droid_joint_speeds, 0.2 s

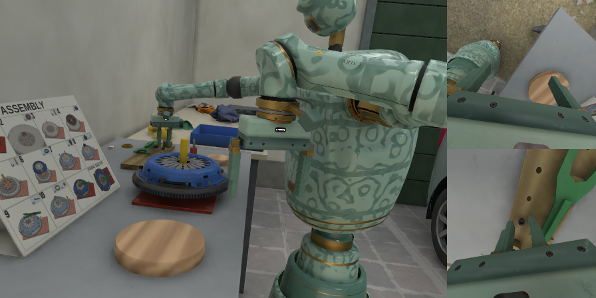R joints 78 70 -76 68 116 -97 -75, 491 -561 48, 0 1 -100, 98 21 0, 28. L joints 117 81 -98 126 137 -118 -3, 376 364 190, 0 1 -100, 100 3 1, 110. Torso joints 286. Base. Camera 589 902 386, -23 -95 -23, -97 22 9

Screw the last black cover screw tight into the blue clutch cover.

[-0.10, -0.03, 0.00, -0.04, -0.06, 0.14, -0.08, 0.75, 0.00, 0.00, 0.00, 0.01, 0.00, 0.00, 0.00, 0.00, 0.000, 0.000, 0.000, 0.00]
